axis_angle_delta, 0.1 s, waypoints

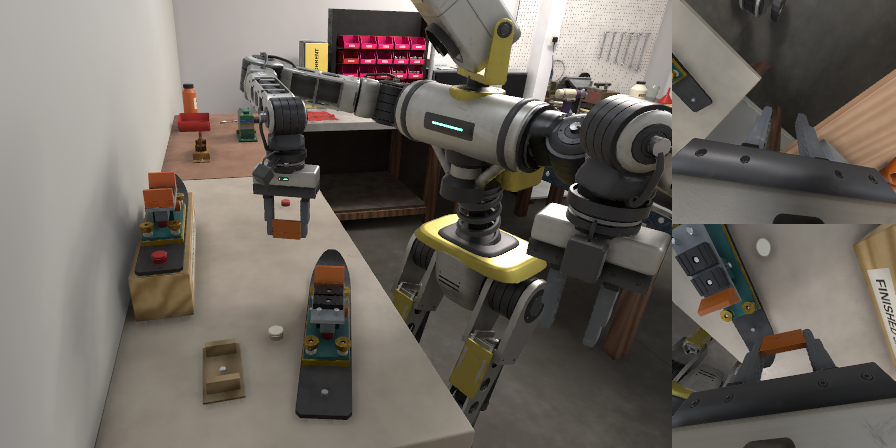R 397 -106 144, 0 0 -100, 73 -69 0, 51. L 334 388 216, -1 0 -100, -21 98 0, 34. Base. Camera 786 555 514, -55 -72 -42, -81 59 3

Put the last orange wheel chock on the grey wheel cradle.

right position: 1.1 5.6 0.0; rotation: 0.00 0.00 1.00 2.0; gripper: 4.2
left position: 0.0 0.0 0.0; rotation: 0.18 -0.12 -0.98 0.5
base: 0.0 0.0 0.0
